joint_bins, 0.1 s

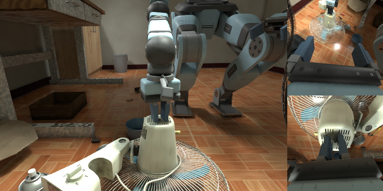R joints 21 6 -2 52 6 -74 163, 597 -344 272, -1 -1 -100, 26 -97 0, 18. L joints 12 33 -57 107 59 -24 148, 420 27 488, 32 -85 -42, -93 -36 3, 94. Torso joints 45. Camera 1040 -376 471, -95 -2 -30, -2 100 -2

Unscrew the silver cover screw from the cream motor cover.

128 128 128 127 128 128 128 48 128 128 128 128 128 128 128 255 128
